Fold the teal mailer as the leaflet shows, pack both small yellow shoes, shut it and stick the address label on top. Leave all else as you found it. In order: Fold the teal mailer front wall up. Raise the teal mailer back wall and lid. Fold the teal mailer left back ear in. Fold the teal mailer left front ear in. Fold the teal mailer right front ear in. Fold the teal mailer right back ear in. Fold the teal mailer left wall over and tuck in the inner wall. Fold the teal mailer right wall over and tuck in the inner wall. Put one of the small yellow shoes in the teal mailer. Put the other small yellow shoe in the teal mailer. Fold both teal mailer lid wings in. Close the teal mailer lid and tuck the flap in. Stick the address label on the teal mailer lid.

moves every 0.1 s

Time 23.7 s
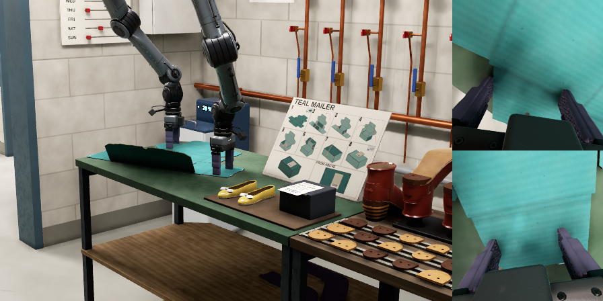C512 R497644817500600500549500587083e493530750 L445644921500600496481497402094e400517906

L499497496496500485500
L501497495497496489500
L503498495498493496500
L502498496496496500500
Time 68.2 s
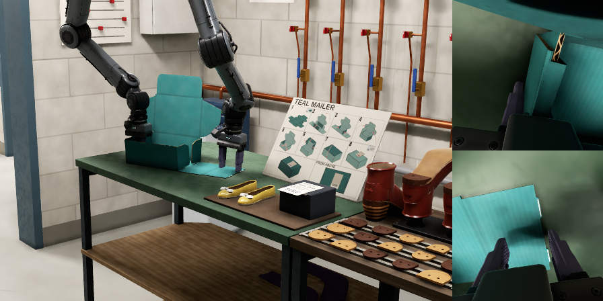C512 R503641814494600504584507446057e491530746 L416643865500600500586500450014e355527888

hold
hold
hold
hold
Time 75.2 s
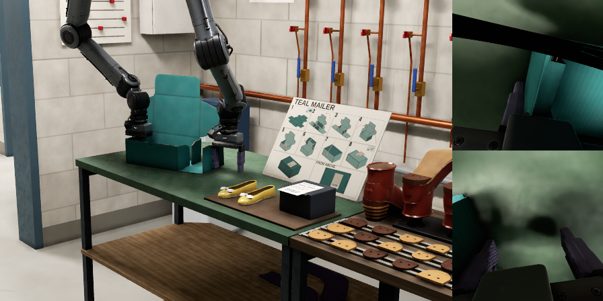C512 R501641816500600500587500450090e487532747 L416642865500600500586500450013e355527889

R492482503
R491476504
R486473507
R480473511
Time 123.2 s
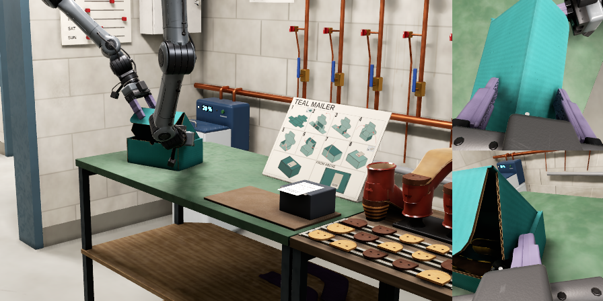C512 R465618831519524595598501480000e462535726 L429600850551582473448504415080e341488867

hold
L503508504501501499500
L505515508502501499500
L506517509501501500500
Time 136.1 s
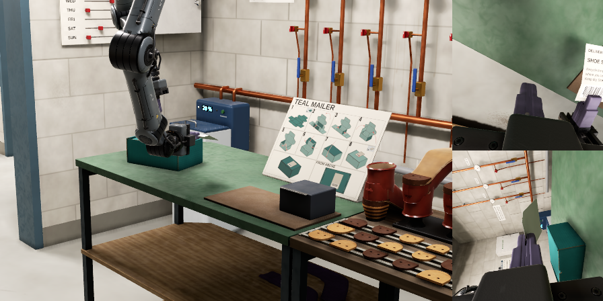C512 R473600768544506590498600495000e437526664 L441592788519598491588479458000e405508874

B498568488
B498569488
B498569487
B499568487
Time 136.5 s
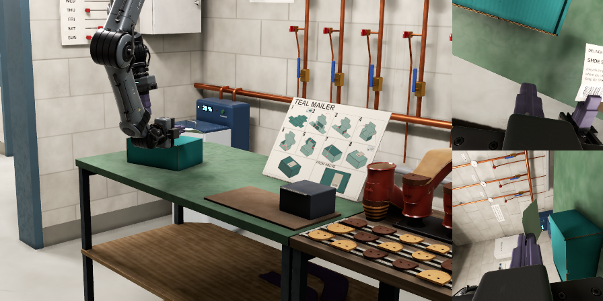C512 R460600794547506588498600495000e420526692 L429592816518598491587479455000e396508903

B499565488
B499562489
B498559489
B498555490
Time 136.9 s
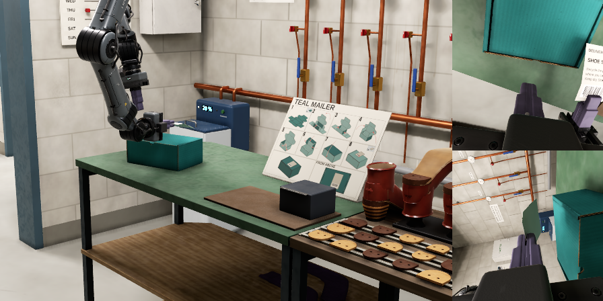C512 R450600819550506586497600495000e406526717 L420592841518598490585479452000e390508930

B499550491
B499543492
B499537493
B499530494
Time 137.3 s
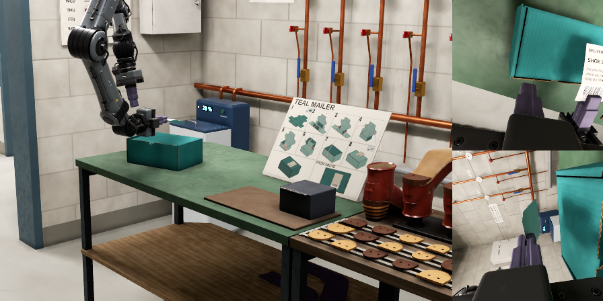C512 R443600836553506585497600495000e396526736 L413592859518598489584479449000e386508949

B499523496
B500515497
B500507499
hold
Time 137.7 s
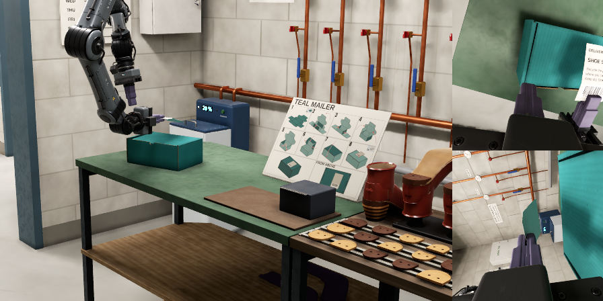C512 R440600843553506584497600495000e393526743 L411592866518598489583479449000e384508956

hold
hold
hold
hold
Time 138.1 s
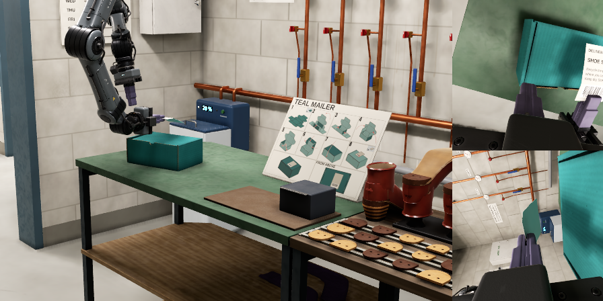C512 R440600842553506584497600495000e393526743 L411592866518598489583479449000e384508955

R500502500 L502501499
R501513498499501501500 L512506497501500501500
R501525497498501502500 L523511495502500503500
R502530497496501502500 L531515494502500504500e490531466
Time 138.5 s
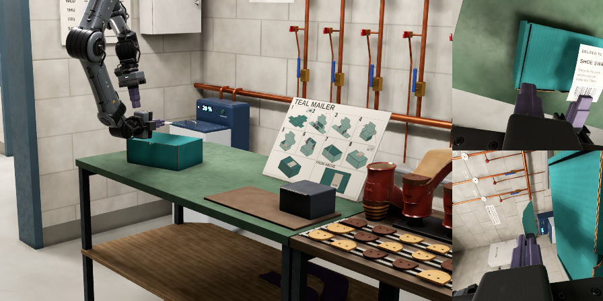C512 R440606842554508584496600494000e394527746 L416595864516598491584482448000e381514950

R502529498495501503500 L537518493503500505500e493536455
R501524499495501503500 L540520492503500505500e490537444
R500518499496500503500 L539520491503500505500e491533440
R499511499497500502500 L539520493504501505500e500527442
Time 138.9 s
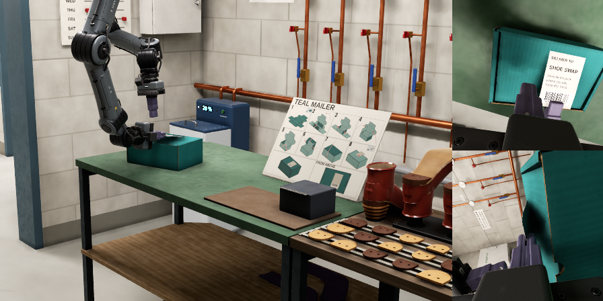C512 R441616841554516583491599487000e396530752 L433604861508600495585490448000e378529928

R501504500498500501500 L541519493504501505500e516519450
R500501500 L537521493503500505500e530510467
L532523494503500503500e536504482
L521524497502500502500e529500495
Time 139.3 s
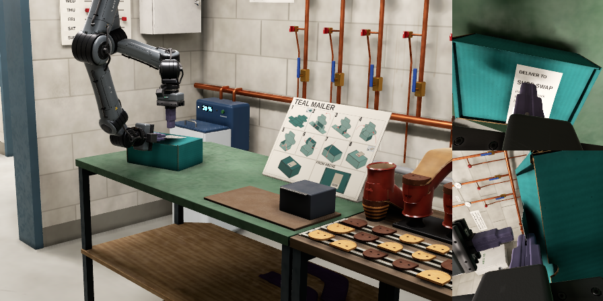C512 R441617841554517582491598485000e396530752 L449614858501600500585499447000e389534911

L508523499e519498503
L501519500
R500500500500500500513 L499512500500500499500
L500506500
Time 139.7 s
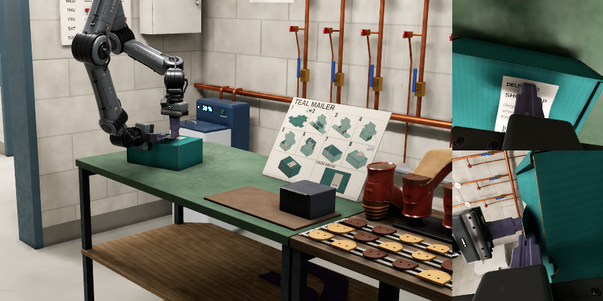C512 R441617841554517582490598485000e396530752 L451621857500600500585500447000e394534912

hold
hold
hold
hold
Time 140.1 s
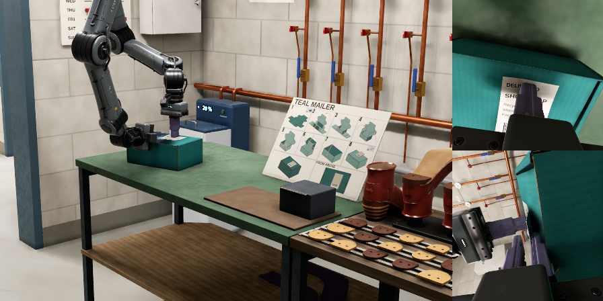C512 R441617841554517582491598485013e396530752 L451621857500600501585500447000e394534912

hold
hold
R500500499
R500500498
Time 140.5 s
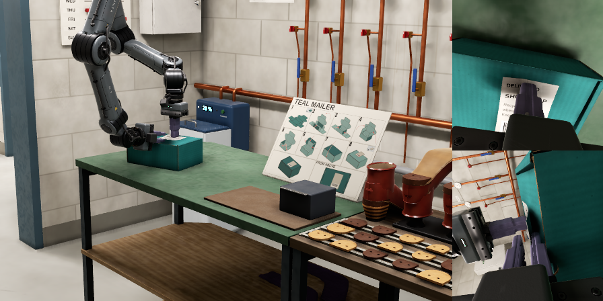C512 R441617841554517582491598485013e396530752 L451621857500600501585500447000e394534912

hold
hold
hold
R496499491
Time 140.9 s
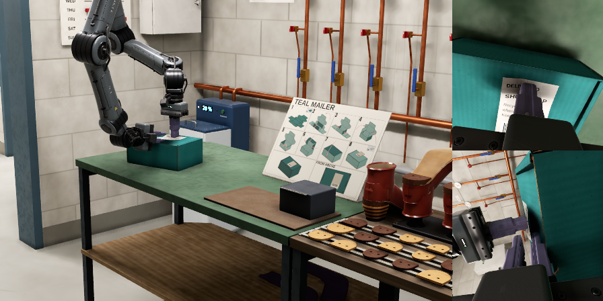C512 R441617841554517582491598485013e396530752 L451621857500600501585500447000e394534912

R491499484
R487499480
R487496479500500500517 L499505499
R486486477 L499500498
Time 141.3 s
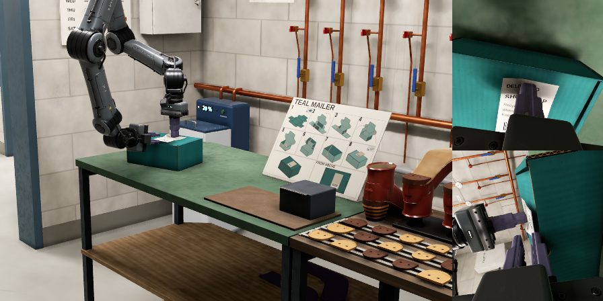C512 R436616833554518582490598485014e393527747 L451621857501600501585500447000e394534912

R484477475500500500529 L497495495
R484475477 L489496483
R488479482 L483501474
R494488490 L488507480
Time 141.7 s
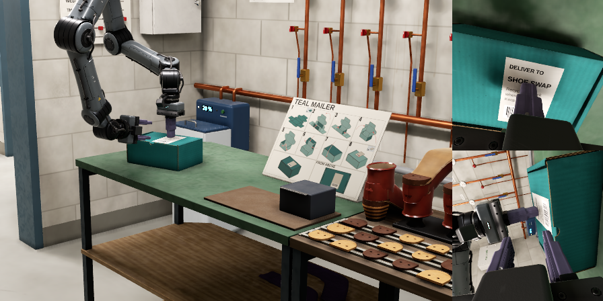C512 R430607823554518582490598485043e387519734 L447620850500600500585500447000e392535910

L496508492
L500500500
L498495497
L490496485
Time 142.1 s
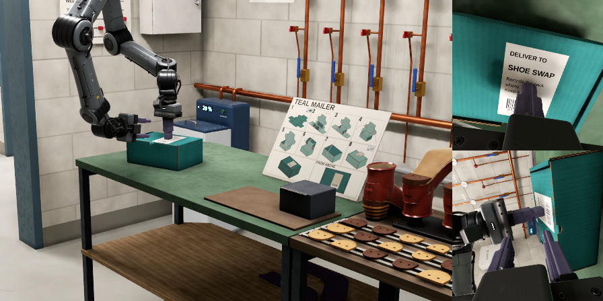C512 R429606823554518582491598485043e387518734 L445620848500600500585500447000e392535909

L484501476e502501492
L488507481e507500495
L497508493500500500540
L500500500
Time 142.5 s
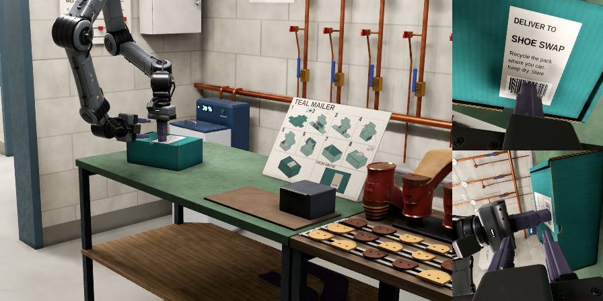C512 R429606823554518582490598485043e387518734 L441622841500600500585500447000e393535907

L501494501
L501492502
L500496501
L500501500
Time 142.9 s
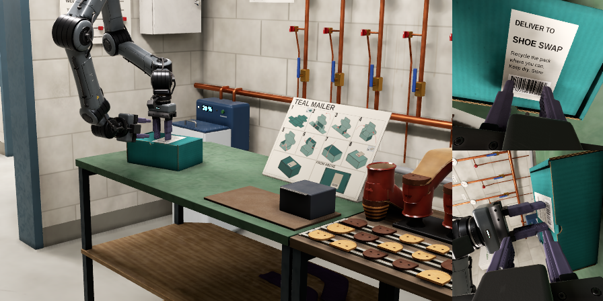C512 R429606823554518582490598485043e387518734 L441620841500600500585500447040e392535906

L500504500
L500508499
L499509499
L501500501
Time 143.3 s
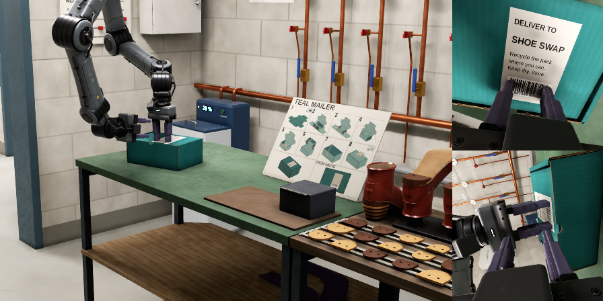C512 R429606823554518582490598485043e387518734 L441622841500600500585500447040e393535906

L504494506
L511494517
L515500525
L511506517
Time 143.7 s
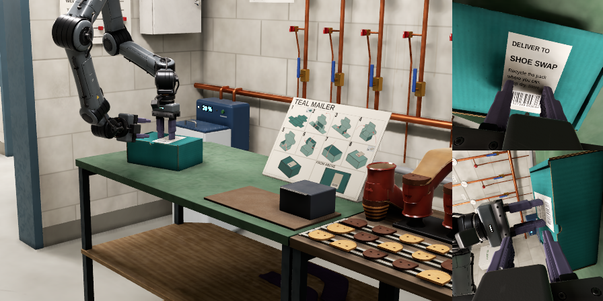C512 R429606823554518582490598485043e387518734 L445620847500600500585500447040e392535909

L503508505e508498505
L501500502
L503495506
L510495517
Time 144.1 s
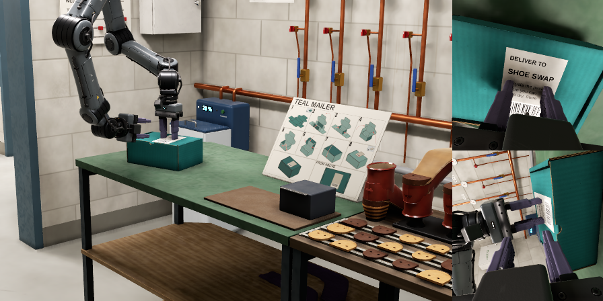C512 R429606823554518582491598485043e387518734 L446620850500600500585500447040e393535910

L516499525
L511505517
L503507504
L499494498
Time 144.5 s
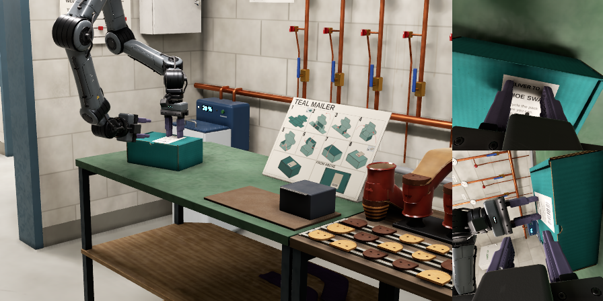C512 R429606823554518582490598485043e387518734 L451621857500600500585500447040e394534912

L496481499499500500503
L487472502499500498500e477501503
L476471506499500497507e469498511
L467475508498500496500e465494522
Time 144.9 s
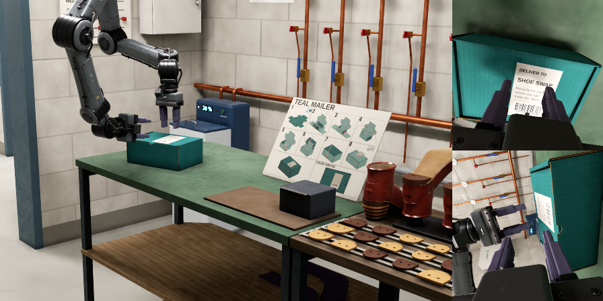C512 R429606823554518582490598485043e387518734 L445610858503600499585497447047e384534914

L462479508497500495503e464488532
L460480508497500495500e469482540
L461480507497500495504e480476547
L462480507496500495500e492469553
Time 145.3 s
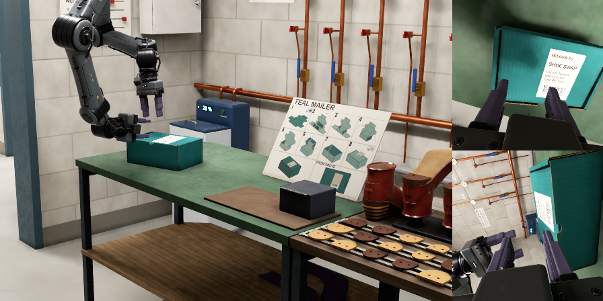C512 R429606823554518582490598485043e387518734 L428601861511599494584488447054e372527931

L462480508496500495500
L465483507497500496500
L470486506497500496500
L482492504
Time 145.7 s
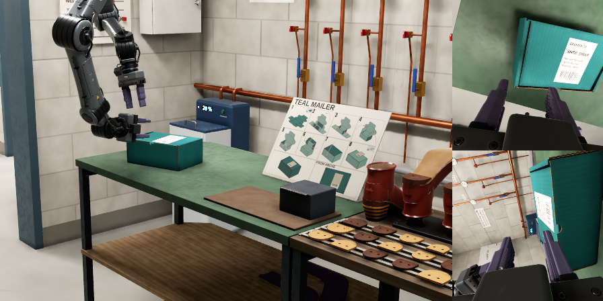C512 R429606823554518582490598485043e387518734 L413593864517598489583480448054e375512951

L494497503500500500503
L499500499500500500500
hold
hold
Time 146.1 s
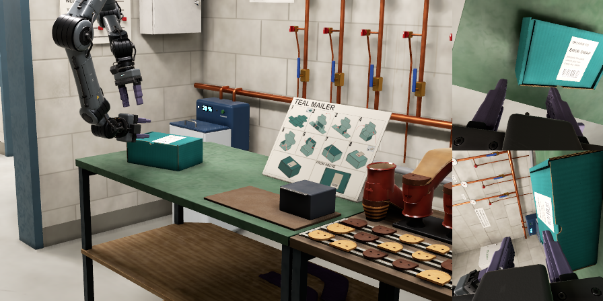C512 R429606823554518582490598485043e387518734 L412592865518598489583479448057e376510953

hold
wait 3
L500500499
hold
hold
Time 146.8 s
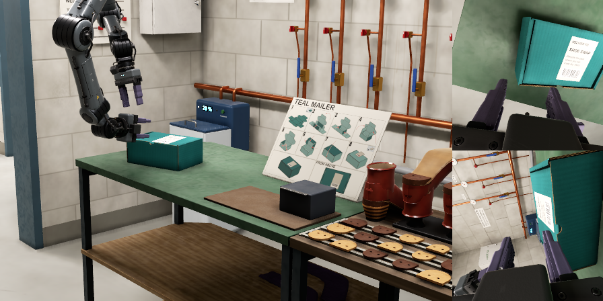C512 R429606823554518582490598485043e387518734 L412592864518598489583479448057e376511953

hold
hold
hold
hold
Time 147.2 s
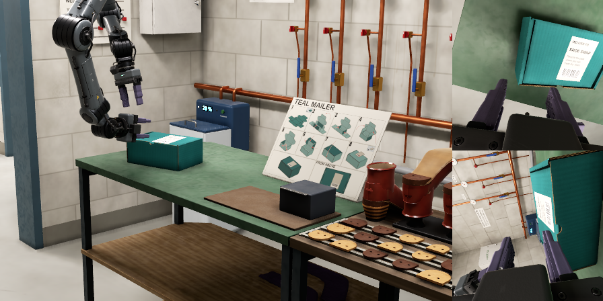C512 R429606823554518582490598485043e387518734 L412592864518598489583479448057e376511953

hold
hold
hold
hold
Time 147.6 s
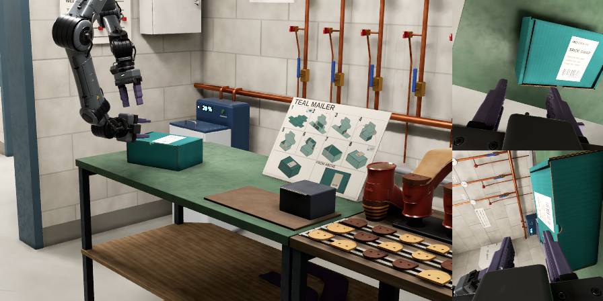C512 R429606823554518582490598485043e387518734 L412592864518598489583479448057e376511953

done
